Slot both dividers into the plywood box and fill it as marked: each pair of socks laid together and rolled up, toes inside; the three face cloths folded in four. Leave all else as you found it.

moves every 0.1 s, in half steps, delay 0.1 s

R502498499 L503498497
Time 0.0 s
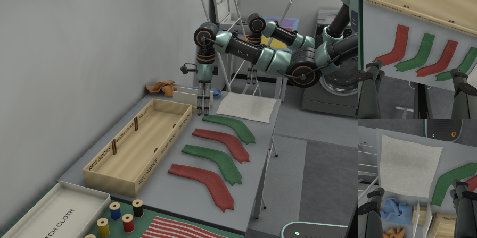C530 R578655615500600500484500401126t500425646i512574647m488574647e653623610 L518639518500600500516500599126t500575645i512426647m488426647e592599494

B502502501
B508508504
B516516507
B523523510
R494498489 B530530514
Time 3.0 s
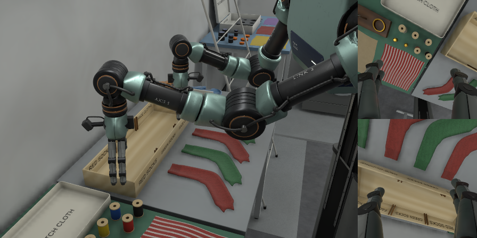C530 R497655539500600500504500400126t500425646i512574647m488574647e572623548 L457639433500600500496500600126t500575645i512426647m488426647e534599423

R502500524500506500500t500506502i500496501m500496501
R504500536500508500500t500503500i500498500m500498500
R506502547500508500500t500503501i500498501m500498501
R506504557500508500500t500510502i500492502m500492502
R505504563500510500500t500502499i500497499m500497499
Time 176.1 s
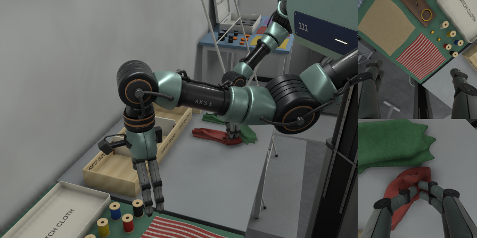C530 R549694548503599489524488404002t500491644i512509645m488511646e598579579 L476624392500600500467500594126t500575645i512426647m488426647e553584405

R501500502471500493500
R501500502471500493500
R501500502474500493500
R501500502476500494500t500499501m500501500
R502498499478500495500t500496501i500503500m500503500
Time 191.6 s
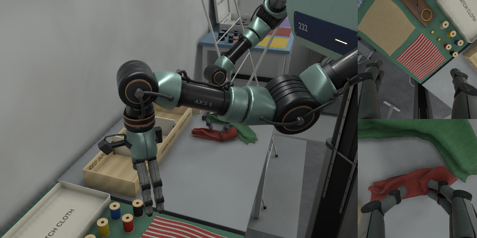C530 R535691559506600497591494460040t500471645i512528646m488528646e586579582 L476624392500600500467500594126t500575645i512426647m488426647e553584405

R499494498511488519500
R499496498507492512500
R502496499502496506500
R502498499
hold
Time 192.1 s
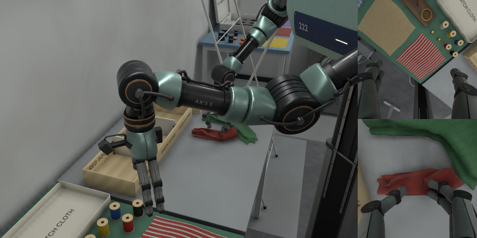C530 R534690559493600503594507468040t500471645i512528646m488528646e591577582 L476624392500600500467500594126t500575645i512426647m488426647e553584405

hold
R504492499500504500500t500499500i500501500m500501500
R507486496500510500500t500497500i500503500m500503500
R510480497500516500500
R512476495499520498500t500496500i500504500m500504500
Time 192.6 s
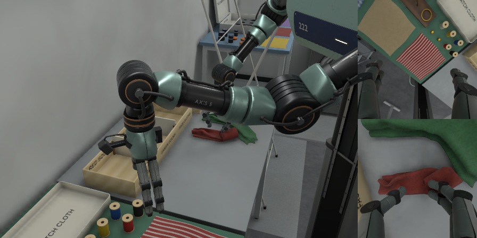C530 R535688559494600503592507461044t500469645i512530646m488530646e590575584 L476624392500600500467500594126t500575645i512426647m488426647e553584405

R512478495497522500500
R512484495497522500500t500497500i500503500m500503500
R513490497499524498500
R513496497500526500500t500498500i500502500m500502500
R515498496500528500500i500502500m500502500
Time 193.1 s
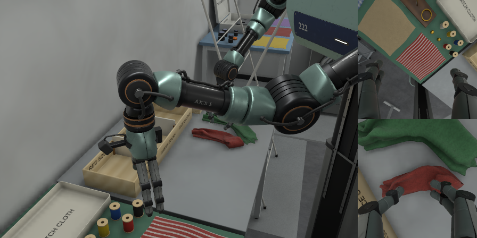C530 R538684558495600503581506442051t500465645i512533646m488533646e589570587 L476624392500600500467500594126t500575645i512426647m488426647e553584405

R516498494500530500500t500498500i500502500m500502500
R516498494500532500500i500502500
R516500497501536502500t500498500i500502500m500502500
R516500497501536502500
R517500496501534502500i500502500m500502500
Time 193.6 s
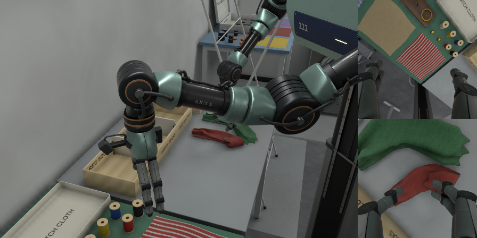C530 R542685557496600505558507419056t500463645i512536646m488536646e592571586 L476624392500600500467500594126t500575645i512426647m488426647e553584405

R517500496501534502500
R515500496501534502500t500498500m500502500
R513500497501530502500
R513502497501528502500i500501500
R513502497503524500500
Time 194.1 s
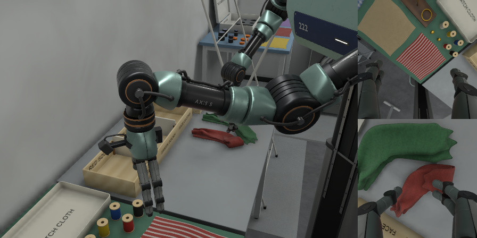C530 R545686557496600507531508405059t500461645i512537646m488538646e595572584 L476624392500600500467500594126t500575645i512426647m488426647e553584405

R509502498502518499500
R506502498502514499500
R506502498503508500500i500501500
R504504499503504500500
R503508497503502500500
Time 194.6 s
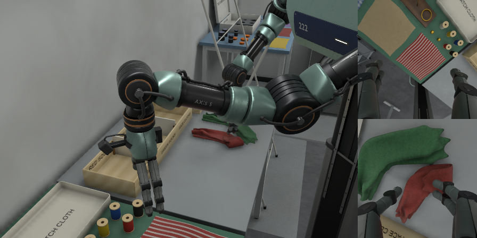C530 R547687556498599510520510403060t500461645i512538646m488538646e598575582 L476624392500600500467500594126t500575645i512426647m488426647e553584405

R503516497504500502500
R502520499506500501500
R503522500506500501500
R502524499504500502500
R502522499504500502500
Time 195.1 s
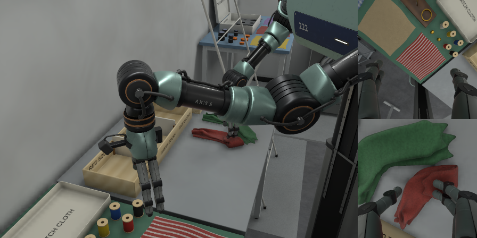C530 R547693556497599514520514403060t500461645i512538646m488538646e602582575 L476624392500600500467500594126t500575645i512426647m488426647e553584405

R502520499
R504514499503500500500
R502508499t500499501
R501508502i500501501m500502501
hold
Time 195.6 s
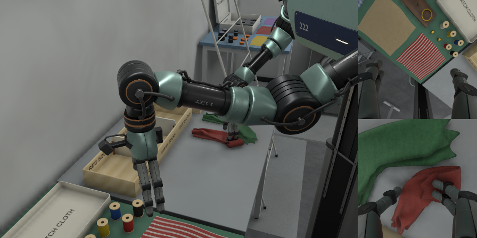C530 R547695556497599515520515403059t500460646i512537646m488536646e603586572 L477624391500600500467500594126t500575645i512426647m488426647e553584405

Ri500503502m500504502
hold
Rt500501500
R503508503504500502500m500504501
Ri500501501m500502501
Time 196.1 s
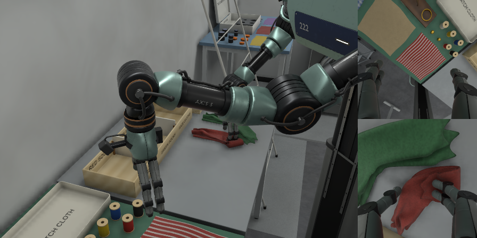C530 R547695556497599515520515403059t500460646i512537646m488536646e603585572 L477624392500600500467500594126t500575645i512426647m488426647e553584405

Rt500502499i500499500m500499500
R503508503506500501500t500506499i500496500m500496500
R503508503507500502500t500501500i500499501m500499501
R503506503t500504500i500497501m500497501
R501506504507500502500t500504501i500497501m500497501
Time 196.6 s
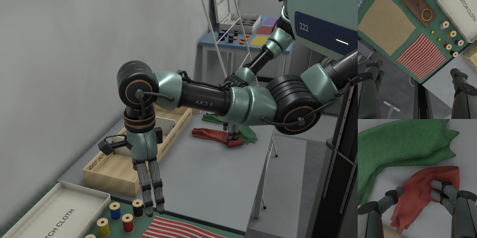C530 R547695555496599516520516404053t500464645i512534646m488533646e604586571 L477624391500600500467500594126t500575645i512426647m488426647e553584405

Rt500505500i500496500m500496500
R504506505506500501500t500505500i500496501m500496501
R504506505508500501500t500501500i500501501m500500501
R503506503t500504499i500499500m500498500
Rt500504500i500498501m500497501
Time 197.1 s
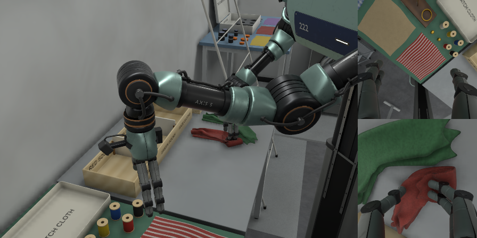C530 R547695555495598520521520404041t500470645i512528645m488528646e605587569 L477624391500600500467500594126t500575645i512426647m488426647e553584405

Rt500505500i500497501m500497501
R504506505504502502500
Ri500501501
R503504503503500500500t500505499i500498501m500497500
Rt500500501i500501501m500502501
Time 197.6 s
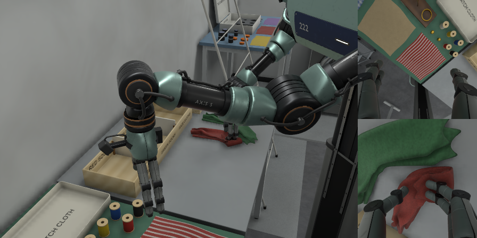C530 R547696555495598521520521404031t500475645i512524645m488522646e606588569 L477624391500600500467500594126t500575645i512426647m488426647e553584405

Rt500499500
Rt500499501i500502502m500502502
R504502502503500500500i500501502m500502501
R504500502506500501500t500501500i500502502
R504500499508500501500t500502499i500501500m500500501
R502496496513500503500t500506499i500498500m500497500
R503494495513502503500t500505500i500497501
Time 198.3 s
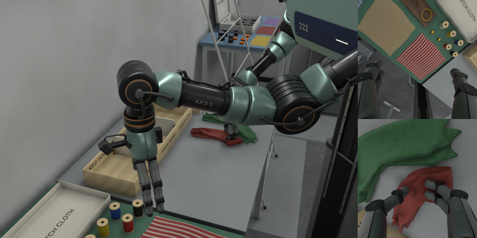C530 R547695555495597524520524405029t500476646i512522646m488522646e607589567 L476624392500600500467500594126t500575645i512426647m488426647e553584405

R502494493510502502500t500504500i500497500m500496500
R502494493504500502500t500503500i500496500m500496500
R501496494497498500500i500498499m500499500
R501498494492496496500t500505498i500496499m500497499
R501500494486496496500t500501500i500501500m500501500
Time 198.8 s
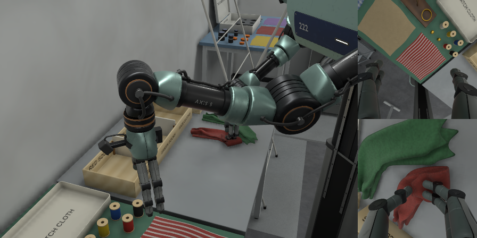C530 R547694554494596528520528406018t500482645i512518646m488517646e608590564 L477624392500600500467500594126t500575645i512426647m488426647e553584405

R502498496482496497500t500502499i500499500m500498500
R503498497482496497500t500500501i500498501m500498501
R502498499479498497500i500500501m500500501
R503500500475498495500t500504499i500497499m500498499
R501500502474498493500t500501500i500499500m500499500
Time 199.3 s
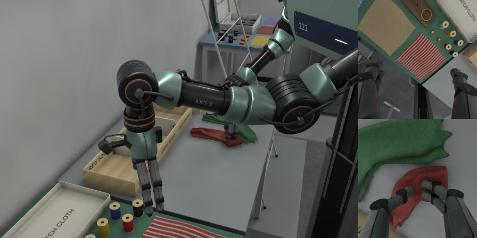C530 R547694553497599511524511404014t500484645i512516646m488515646e602584574 L476624392500600500467500594126t500575645i512426647m488426647e553584405

R503500503471500493500t500503499i500497499m500497499
R503500503470500491500t500499500i500501500m500500501
R501500504470498491500t500503499i500498499m500498499
R500500503471498493500t500506498i500496499m500496499
R501500502471500493500t500505498
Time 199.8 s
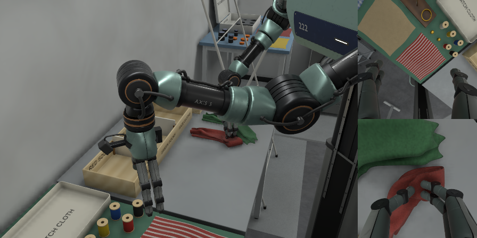C530 R547695553504599484525483405009t500488644i512514645m488513646e594578581 L476624392500600500467500594126t500575645i512426647m488426647e553584405

R503498500474500493500t500502500i500498500m500498500
R503496500476498494500t500497502i500501501m500502501
R502494499476496494500t500489503i500508502m500509502
R502492496479496494500t500491502i500506501m500506501
R503492495483496496500t500489501i500510501m500510501
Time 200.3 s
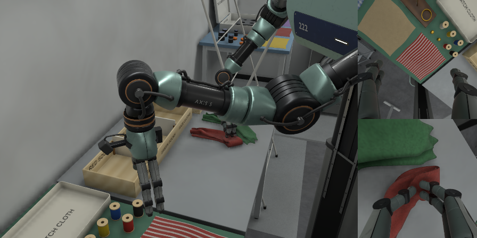C530 R547694553511592461525460412013t500485645i512515646m488514646e589578582 L476624392500600500467500594126t500575645i512426647m488426647e553584405

R503492495487496497500t500495500i500504500m500504500
R505494493t500492500i500508500m500508500
R506496492500498500500t500497500i500503500m500503500
R506498492504498502500t500492500i500508500m500508500
R505500491508498504500t500497500i500502500m500503500
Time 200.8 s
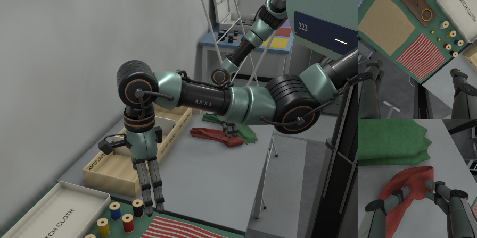C530 R547693551514588455526453416031t500475645i512523646m488523647e589579582 L476624392500600500467500594126t500575645i512426647m488426647e553584405

R505500491511498504500t500492500i500508500m500508500
R507498489512498505500t500498500i500502500m500502500
R507498489514498504500t500493500i500508500m500508500
R507498489517498504500t500498500i500501500m500502500
R505498491517498504500t500493500i500507500m500507500
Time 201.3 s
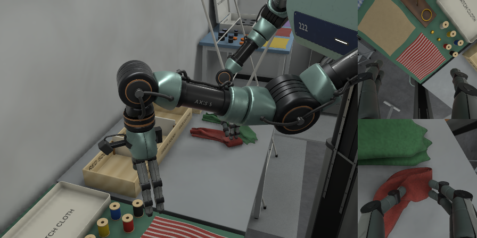C530 R548694549511593466530464411047t500467645i512531647m488531647e592578582 L476624392500600500467500594126t500575645i512426647m488426647e553584405

R504498492515500506500t500499500i500501500m500501500
R504500492515500506500t500494500i500506500m500506500
R506502492517500504500t500499500i500501500m500501500
R506502492518500506500t500495500i500506500m500506500
R505504491519500507500t500499500i500501500m500501500
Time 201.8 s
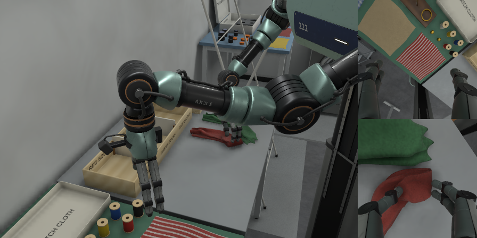C530 R549694548507598479531478408056t500462645i512536647m488536647e596579580 L476624392500600500467500594126t500575645i512426647m488426647e553584405

R504504492519500507500t500496500i500504500m500504500
R502504493519500507500t500499500i500501500m500501500
R502504496518500506500t500498500i500502500m500502500
R503504497518500506500t500499500
R503504497518500506500
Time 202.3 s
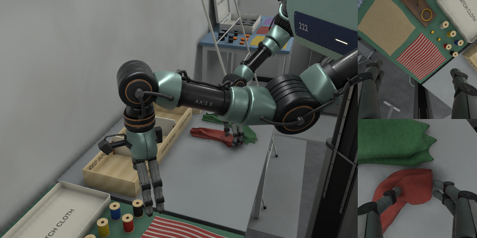C530 R549696547500600498532498405063t500459645i512539647m488539647e604585572 L476624392500600500467500594126t500575645i512426647m488426647e553584405

R503504497518500506500t500501500i500499500m500499500
R502502499514500504500t500501500i500499500m500499500
R502500499508500504500
R503500500505500503500
hold
